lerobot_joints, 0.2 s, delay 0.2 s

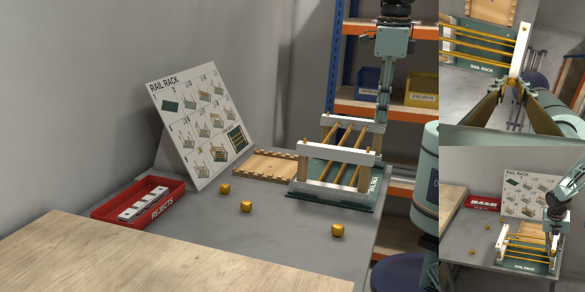R joints 21 6 143 0 32 -136, 395 -138 969, 0 0 -100, -90 -44 0, 26. Torso joints 14. Base. Camera 1700 452 1316, -69 -65 -32, -69 72 3
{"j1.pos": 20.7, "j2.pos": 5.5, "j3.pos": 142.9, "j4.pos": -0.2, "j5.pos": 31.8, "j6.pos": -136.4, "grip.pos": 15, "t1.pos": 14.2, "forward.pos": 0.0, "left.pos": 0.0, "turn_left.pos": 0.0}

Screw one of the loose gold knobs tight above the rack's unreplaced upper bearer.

{"j1.pos": 20.8, "j2.pos": 5.5, "j3.pos": 142.9, "j4.pos": 0.1, "j5.pos": 31.8, "j6.pos": -97.6, "grip.pos": 8, "t1.pos": 14.2, "forward.pos": 0.0, "left.pos": 0.2, "turn_left.pos": 0.0}
